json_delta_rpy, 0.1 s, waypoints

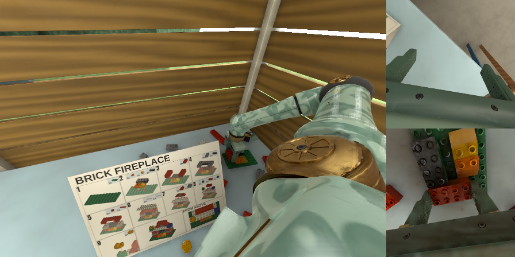R 295 -513 770, 0 1 -100, -79 61 0, 63. L 351 290 1010, 0 0 -100, 0 100 0, 110. Base. Head -48 40. Camera 155 -63 1308, 51 -57 -64, -74 -67 0

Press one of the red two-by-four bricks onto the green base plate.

{"right": {"position": {"x": -0.5, "y": -0.2, "z": -0.7}, "rotation": {"roll": -0.6, "pitch": -0.4, "yaw": -0.2}, "grip": 0.48}, "left": {"position": {"x": -0.4, "y": 0.1, "z": -1.0}, "rotation": {"roll": -0.1, "pitch": 0.3, "yaw": -0.3}}, "head": {"pan": 0.6, "tilt": 0.3}}
